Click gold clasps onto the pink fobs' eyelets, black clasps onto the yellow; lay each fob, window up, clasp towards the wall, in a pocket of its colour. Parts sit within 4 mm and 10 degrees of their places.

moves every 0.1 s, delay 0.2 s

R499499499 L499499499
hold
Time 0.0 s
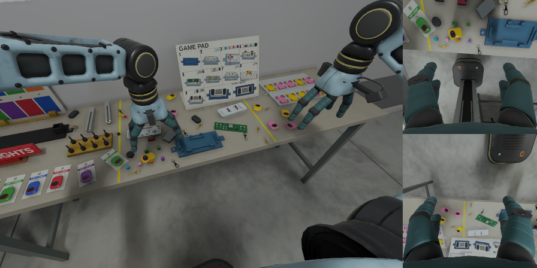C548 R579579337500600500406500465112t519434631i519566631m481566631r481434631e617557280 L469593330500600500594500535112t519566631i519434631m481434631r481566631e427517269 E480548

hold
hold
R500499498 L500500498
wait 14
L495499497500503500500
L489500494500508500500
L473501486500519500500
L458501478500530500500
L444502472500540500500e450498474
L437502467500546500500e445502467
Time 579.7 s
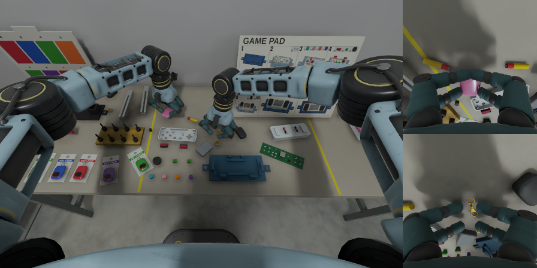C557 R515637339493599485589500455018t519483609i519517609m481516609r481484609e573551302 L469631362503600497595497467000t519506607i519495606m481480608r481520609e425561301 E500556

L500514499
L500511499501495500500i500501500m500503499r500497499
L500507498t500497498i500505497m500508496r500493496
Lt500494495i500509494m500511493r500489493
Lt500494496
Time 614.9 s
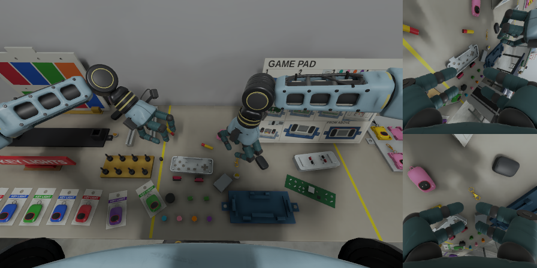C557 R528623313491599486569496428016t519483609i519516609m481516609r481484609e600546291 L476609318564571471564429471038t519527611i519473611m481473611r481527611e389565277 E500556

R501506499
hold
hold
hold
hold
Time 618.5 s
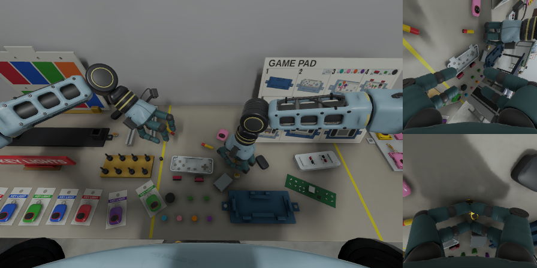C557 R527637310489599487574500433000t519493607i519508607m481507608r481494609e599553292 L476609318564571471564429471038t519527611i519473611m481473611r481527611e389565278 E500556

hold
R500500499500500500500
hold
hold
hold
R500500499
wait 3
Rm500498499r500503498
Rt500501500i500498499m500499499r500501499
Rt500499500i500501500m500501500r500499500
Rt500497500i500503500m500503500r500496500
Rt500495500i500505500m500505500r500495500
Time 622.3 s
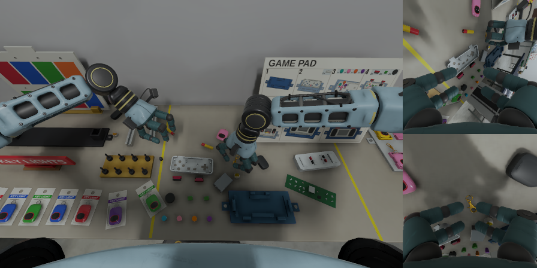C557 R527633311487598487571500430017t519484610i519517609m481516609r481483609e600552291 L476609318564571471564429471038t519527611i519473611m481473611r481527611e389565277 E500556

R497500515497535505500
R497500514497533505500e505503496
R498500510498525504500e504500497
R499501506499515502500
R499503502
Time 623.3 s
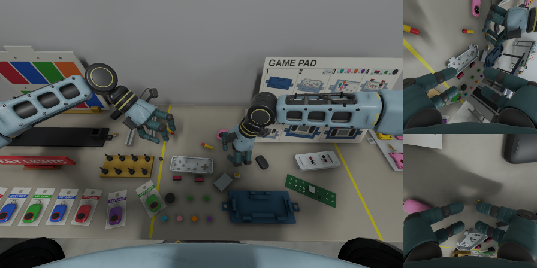C557 R525635317476597492530500404017t519484610i519517609m481516609r481483609e602554289 L476608318564571471564429471038t519527611i519473611m481473611r481527611e389565277 E500556

Rt500499500
R502502499
R504502498
R508502498
R511501497
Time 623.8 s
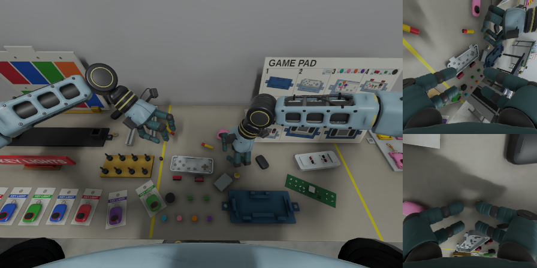C556 R525636317476597493530500404016t519484609i519516609m481516609r481483609e602554289 L476608318564571471564429471038t519527611i519473611m481473611r481527611e389565278 E500556

R513501497
R512501497
R510501498
R507501498i500502501
hold
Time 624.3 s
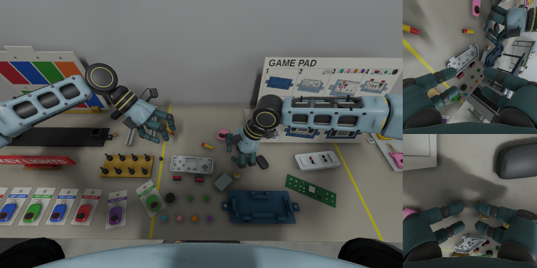C556 R530636317476597493530500404016t519484608i519516608m481516609r481483609e605554287 L476608318564571471564429471038t519527611i519473611m481473611r481527611e389565278 E500556

R502500499
R501494499t500499502
R501488499
R501480497500498500500t500500501
R501477493501495498500t500501499i500499500
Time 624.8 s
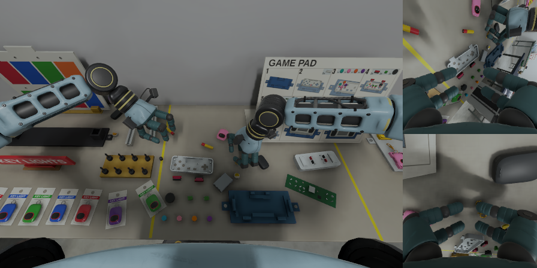C557 R531635316476597492530500404018t519483610i519517609m481516609r481483609e606554286 L476608318564571471564429471038t519527611i519473611m481473611r481527611e389565277 E500556

R501480489502490496500
R502486486502486494500e498488502
R502492488502487494500
R501496492501491496500
R501499495
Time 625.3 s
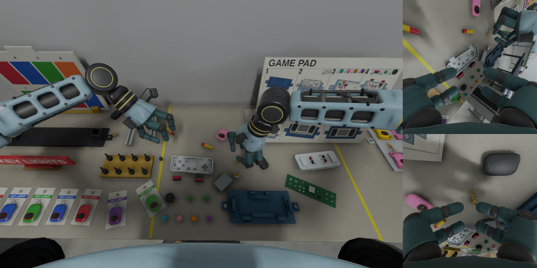C557 R532628313482598492542500409017t519484609i519516609m481516609r481483609e607550285 L476609318564571471564429471038t519527611i519473611m481473611r481527611e389565277 E500556

hold
hold
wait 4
R499502499500501500500
R499505499500503500500
R498512500501505500500
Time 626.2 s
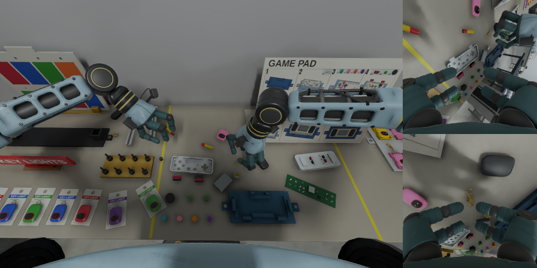C557 R532628311484598492546500411016t519484609i519516609m481516609r481483609e606549286 L476609318564571471564429471038t519527611i519473611m481473611r481527611e389565277 E500556

R498518500501506500500
R498522500
R499522499500503500500
R500516499
R500509499
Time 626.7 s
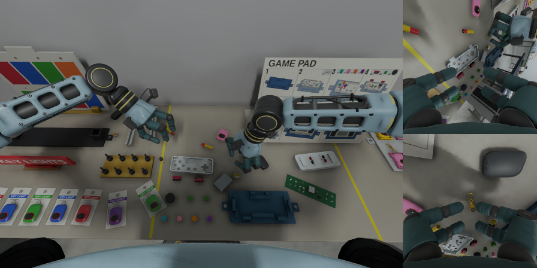C557 R531634312484598493540500408016t519484609i519516609m481516609r481483609e605552287 L476609318564571471564429471038t519527611i519473611m481473611r481527611e389565277 E500556

hold
hold
R501502499
R501502499500500500500t500504501i500496501m500495500r500505500
hold
Rt500504501i500496501m500495500r500505500
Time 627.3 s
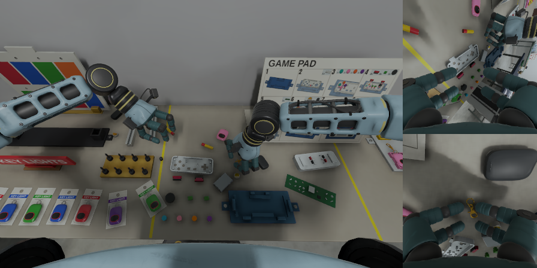C556 R531637312484599493539500408014t519485608i519515608m481516609r481484609e604554287 L476609318564571471564429471038t519527611i519473611m481473611r481527611e389565278 E500556

Rt500504501i500496501m500495500r500505500
Rt500504501i500496501m500495500r500505500
Rt500504501i500496501m500495500r500505500
Rt500504501i500496501m500495500r500505500
Rt500504501i500496501r500504500
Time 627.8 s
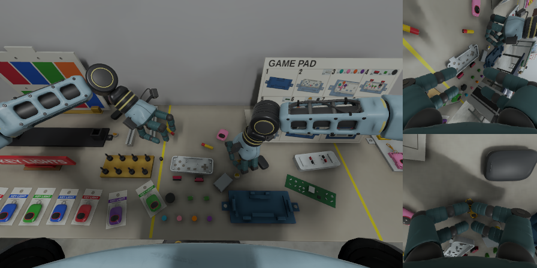C556 R531637312484599494539500408001t519492608i519509608m481509609r481491609e604553287 L476609318564571471564429471038t519527611i519473611m481473611r481527611e389565278 E500556

Rt500501500i500498499m500498498r500502498
Rt500501499i500497498m500497497r500503497
Rt499502499i500496498m500496497r500504497
Ri500496498
hold
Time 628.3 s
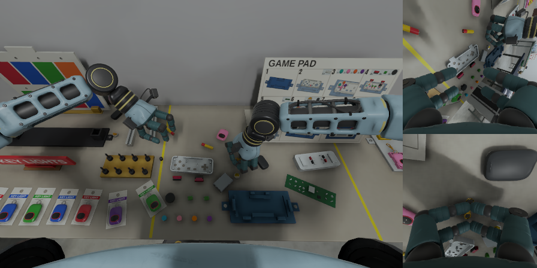C556 R531637312484599494539500408000t519494608i519507608m481506609r481494609e604553288 L476609318564571471564429471038t519527611i519473611m481473611r481527611e389565278 E500556

hold
hold
hold
hold
hold
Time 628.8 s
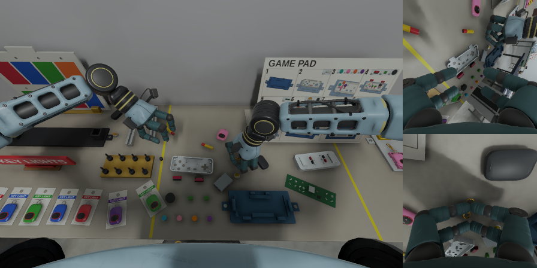C556 R531637312484599494539500408000t518494608i519507609m481506609r481494609e604553288 L476609318564571471564429471038t519527611i519473611m481473611r481527611e389565278 E500556

hold
hold
hold
hold
hold
hold
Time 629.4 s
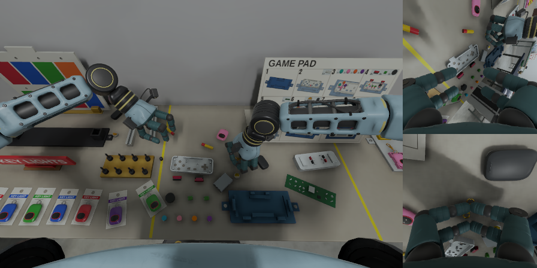C556 R531637312484599494539500408000t518494608i519507609m481506609r481494609e604553287 L476609318564571471564429471038t519527611i519473611m481473611r481527611e389565278 E500556

hold
hold
hold
hold
hold
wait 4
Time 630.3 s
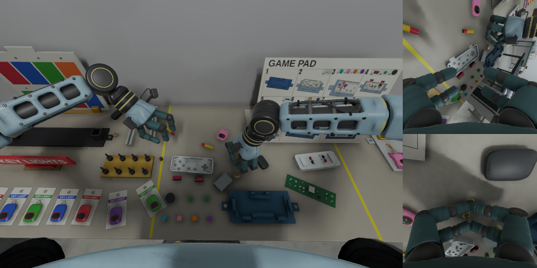C556 R531637312484599494539500408000t518494608i519507609m481506609r481494609e604553287 L476609318564571471564429471038t519527611i519473611m481473611r481527611e389565278 E500556

hold
hold
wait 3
R501498499 L505499501501500502500
R501493499 L511499503502500505500
R501479499500501500500 L526499510505500512500
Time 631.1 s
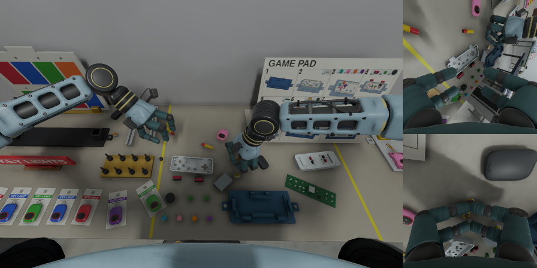C556 R531637312484599494539500408000t518494608i519507609m481506609r481494609e604553287 L476609318564571471564429471038t519527611i519473611m481473611r481527611e389565278 E500556

R502464498499504500500 L541498516508500519500
R509452498498514498500e511479489 L555498521512499525500
R516447498497526497500e515475484 L564499524514499529500e573478553
R525450497495540495500 L568505526515499530500e588473549
R531457496494550494500 L569513526515499531500e600476538
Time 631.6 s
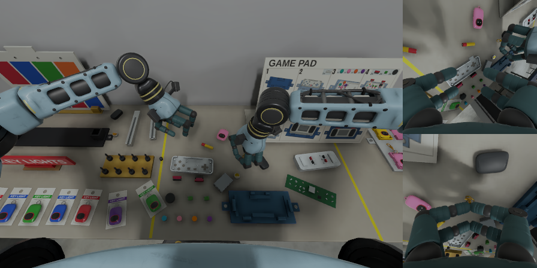C557 R533622312485599494526498403000t518494609i519507609m481506609r481494609e608547283 L493609325542588479581453464038t519527611i519473611m481473611r481527611e406561294 E500556

R535471496493557493500 L564527525515499529500e604486524
R536484496494560493500 L556537521514499526500
R536494496494561493500 L540540515511499518500
R535498496495561494500e516502475 L524535509508499511500
R535499496496561494500e514501475 L510524504
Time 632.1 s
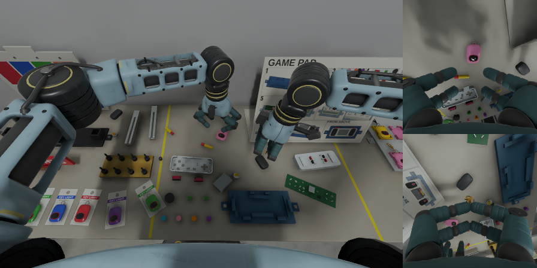C557 R546610311489599496455492411000t518494609i519507609m481506609r481494609e615542274 L516619335506600495591493460038t519527611i519473611m481473611r481527611e440555304 E500556

R534499496497561494500 L502513501
R535499496497561494500 L500506499
R535500496498561494500
R535500496499560495500
R533500496500557495500
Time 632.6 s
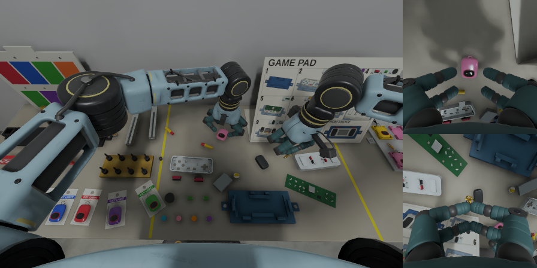C557 R562610309495600498402494481000t518494609i519507609m481506609r481494609e622544263 L520627337499600500592501460038t519527611i519473611m481473611r481527611e453558303 E500556

R527499497500547496500
R519499497500535497500
R511499498500520498500
hold
R501500499500503499500
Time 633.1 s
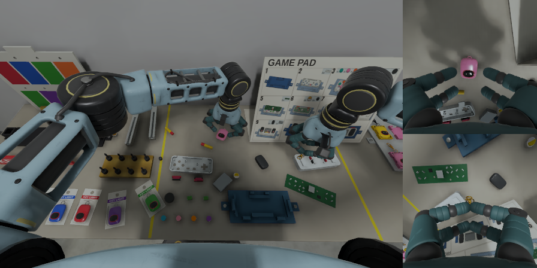C557 R574610308499600500413499550000t518494609i519507609m481506609r481494609e625548253 L520627337499600500592501460038t519527611i519473611m481473611r481527611e452558303 E500556

hold
hold
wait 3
R498499500 L498499499
hold
hold
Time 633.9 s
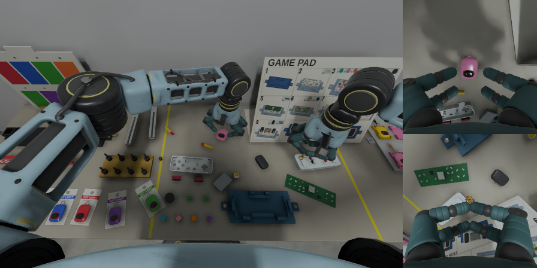C557 R575610308500600500416500554000t518494609i519507609m481506609r481494609e625548252 L520627337499600500592501460038t519527611i519473611m481473611r481527611e453558303 E500556

R498499499
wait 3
L499502499500502500500
L498505500500503500500
L498512500500504500500
L498519501500504500500
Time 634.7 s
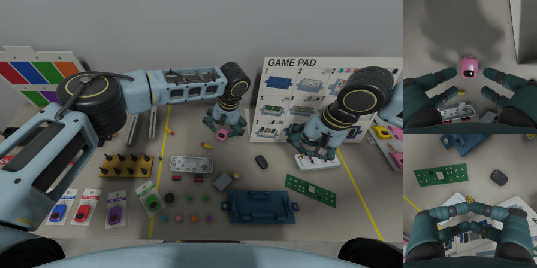C557 R574610308500600500416500554000t518494609i519507609m481506609r481494609e625548252 L520627337499600500592501460038t519527611i519473611m481473611r481527611e452559303 E500556

L499523500
L499522499
L499516499
L499509499
hold
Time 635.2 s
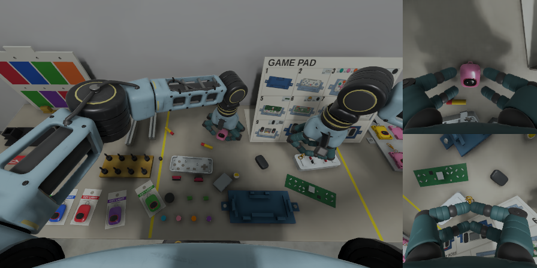C557 R574610308500600500416500554000t518494609i519507609m481506609r481494609e625548252 L519635337499600500590501455038t519527611i519473611m481473611r481527611e454563302 E500556

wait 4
Lt500501501r500501501
hold
hold
hold
L499502500t500497498i500503498m500503498r500498498
L498503500r500497498
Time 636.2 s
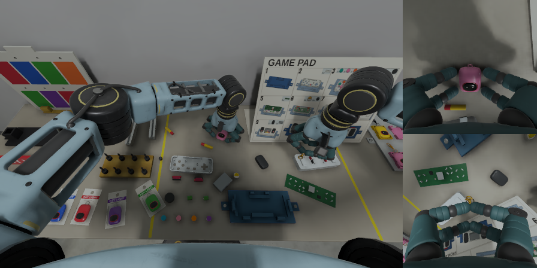C556 R574610309500600500416500554000t518494609i519507609m481506609r481494609e625548253 L520637338500600500589501455038t519527611i519473611m481473611r481527611e454564302 E500556

L498505500i500503498
Lt500496499i500504499m500503499r500496499
Lt500495500i500505500m500504500r500495500
Lt500495500i500503500m500505500r500495500
Lt500498499i500504498m500504498r500497498
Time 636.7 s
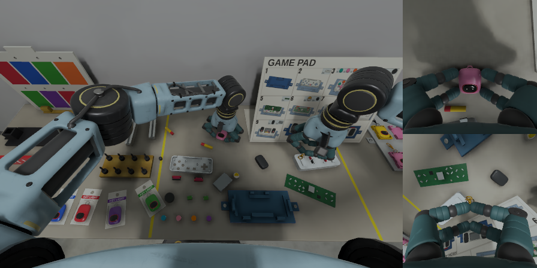C556 R574610309500600500416500554000t518494609i519507609m481506609r481494609e625548253 L519637338500600500590501455031t519523609i519476609m481476609r481524609e454564302 E500556

Lt500494496i500512493m500511493r500490494
Lt500489492i500518487m500518487r500483488
Lt500488492i500519487r500483488
L499502498t500491495i500515491m500514492r500486492
Lt500494496i500509495m500509495r500491495
Li500510495r500490495
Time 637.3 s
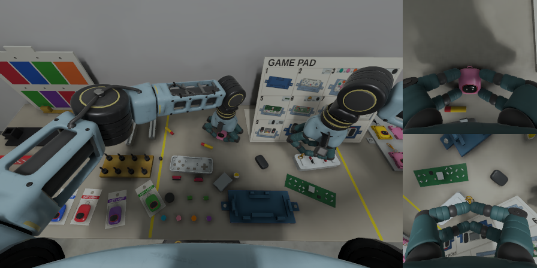C556 R574610309500600500416500554000t518494609i519507609m481506609r481494609e625548253 L519637338499600501590501455023t519520607i519481606m481481606r481520607e454564302 E500556

Lt500494496i500510494m500510494r500489494
hold
Lt500493496i500512493m500511493r500488493
L499503499
L499502499t500492495i500513492m500512492r500487492
R498499500 L499500499
R492499503501500503500 L499493498i500514491m500513491r500486491
R480499507503501506500 L499484498
R464499513505501512500e495493516 L496470498499500499500t500491494i500515490m500514490r500485490e491483504
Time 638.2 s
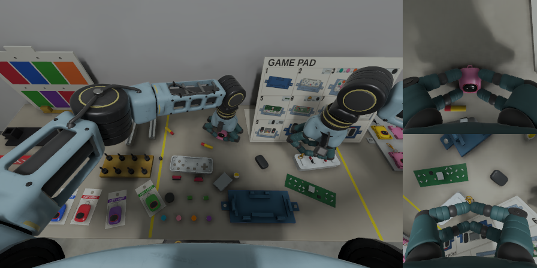C556 R574610309500600500416500554000t518494609i519507609m481506609r481494609e625548253 L519637338500600501590501455022t519519607i519481607m481481606r481519607e454564302 E500556

R447499519506502517500 L489457496498500496500
R435499525507502521500 L476449492495500491500
R428500528508503523500 L460448486492499483500
R425500529509503524500 L445455481488499476500
R424500529509503525500e481501535 L435468478486499472500e400508478
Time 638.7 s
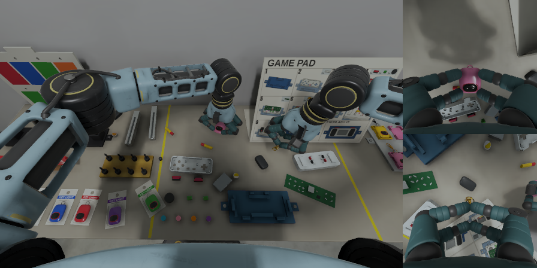C557 R552611318477597508420476555000t518494609i519507609m481506609r481494609e621546264 L513620335509600496589490456022t519519607i519481607m481482606r481519607e439557304 E500556

R425500528509503526500e479503535 L431481476485499470500e403517464
R426500528508503526500 L430492475485499469500e414522454
R429501527508503525500 L435498476485499471500e429522450
R435503525507502522500 L443500479486499474500
R444506521506502518500 L462501483489500480500
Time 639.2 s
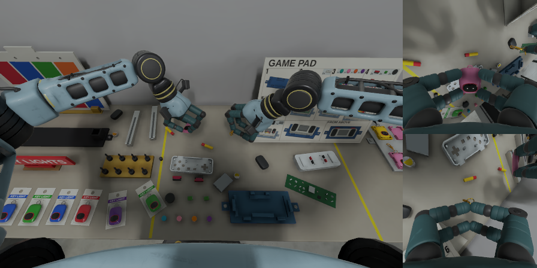C557 R520611331445581520437444553000t518494609i519507609m481506609r481494609e612547279 L487612326549584478576446464022t519519607i519481607m481482606r481519607e400563289 E500556

R455509516504501512500 L487501489493500487500
R462509511 L511500493
R466507508 L526500496
R470504504 L529500497499500499500
R476500500 L523500498
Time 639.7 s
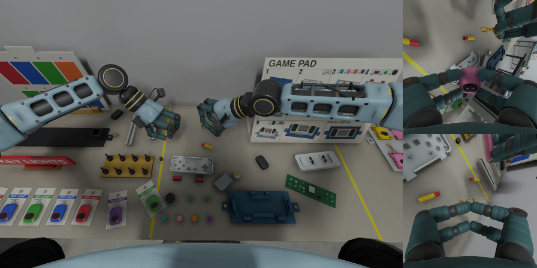C557 R501614338434571524447432551000t518494609i519507609m481506609r481494609e603552288 L481612321564571471564430470022t519519607i519481607m481482606r481519607e393567281 E500556

R484498496 L514499498
R491498494
R496498495
hold
R500499498
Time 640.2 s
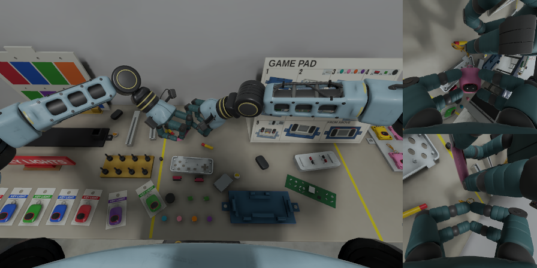C557 R493614337433570525447432551000t518494609i519507609m481506609r481494609e596553293 L488612321564571470564429470022t519519607i519481607m481482606r481519607e397568285 E500556

hold
L500500499
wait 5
R501500499 L501500499
hold
hold
hold
R501500498502502499500
R501499497504504498500e500494501
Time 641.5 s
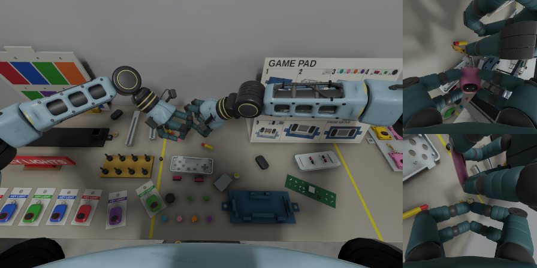C557 R493614337433570525448432551000t518494609i519507609m481506609r481494609e596553293 L489612321564570470564429470022t519519607i519481607m481482606r481519607e397568285 E500556

R502498496507507497500
R501497495508508497500
R500497493507507498500
R499497492
R498498492502502499500
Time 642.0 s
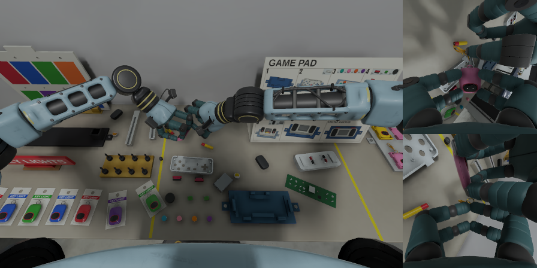C557 R493613336438570535449430550000t518494609i519507609m481506609r481494609e597552293 L489612321564570470564429470022t519519607i519481607m481482606r481519607e397568285 E500556

R498499493
R498499495
R498499496
hold
L501499501
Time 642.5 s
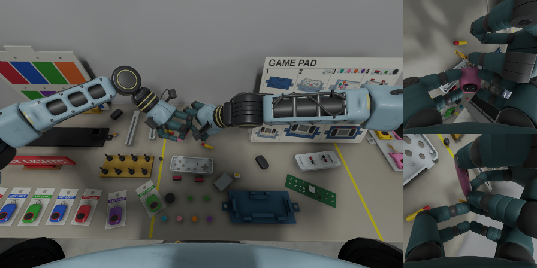C557 R493613334440570539450429549000t518494609i519507609m481506609r481494609e597553293 L489612320564570470564429470022t519519607i519481607m481482606r481519607e397568285 E500556

hold
hold
hold
hold
hold
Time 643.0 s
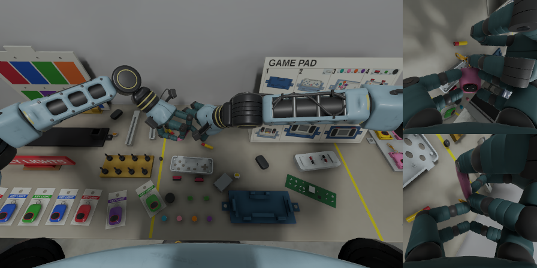C557 R493613334440570539450429549000t518494609i519508610m481506609r481494609e597553293 L489612321564570470564429470022t519519607i519481607m481482606r481519607e397568285 E500556

R500499499501500500500t500502498i500495496m500495497r500505497
R500499499502500499500t500504497i500492495m500493495r500507495
R499499498504500498500t500505496i500491493m500492494r500508494
R499498497505500498500m500492494r500508494
R498498495505500498500
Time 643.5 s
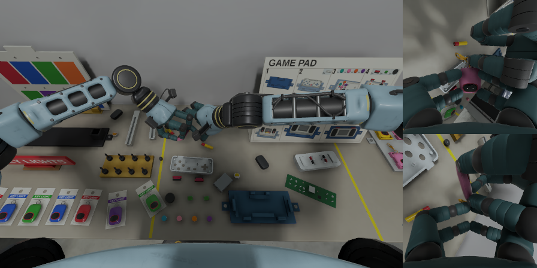C557 R493612334440570539449429548000t518494609i519508610m481505609r481494609e597553293 L489612321564570470564429470022t519519607i519481607m481482606r481519607e397568285 E500556

R497498493
R497498493502500499500
R497499493
R497499493501499500500
hold
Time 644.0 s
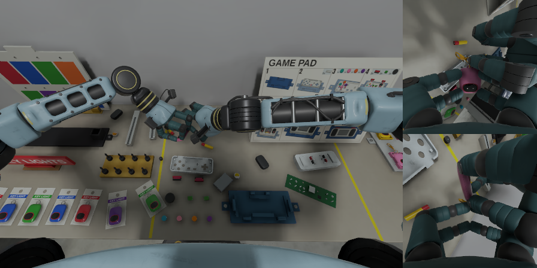C557 R492612333442569543448428545000t518494609i519507610m481505609r481494609e596554293 L488612320565570470564429470022t518519607i519481607m481482606r481519607e397568285 E500556

hold
L502499502
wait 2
R498499495
R498499496
R499499498
R500499501
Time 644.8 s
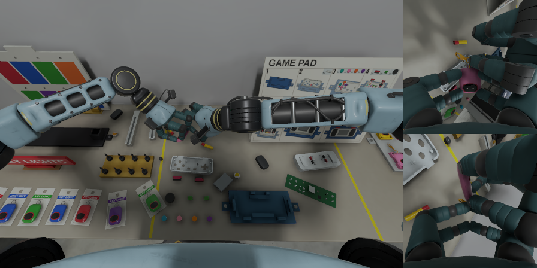C557 R492612333441569543448427545000t518494609i519507610m481505609r481494609e597554293 L488612320565570471564429470022t518519607i519481607m481482606r481519607e396568284 E500556

R501499502
R501500502
R501500502t500501498i500496496m500497496r500503496
Rt500494500i500503499m500505499r500495499
Rt500490501i500509500m500511500r500490500
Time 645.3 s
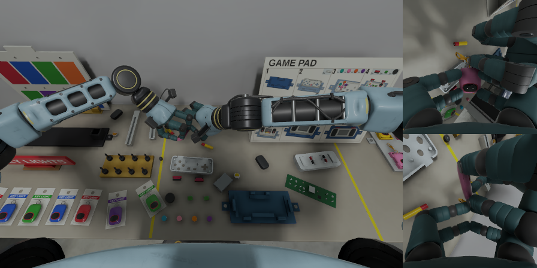C557 R492612334441569543448427544000t518494609i519507609m481505609r481494609e597554293 L489612321565570471564429470022t518519607i519481607m481482606r481519607e397568285 E500556

Rt500490502i500510501r500490501
Rt500494501i500510501
Rt500498500
Ri500504499
R501499499
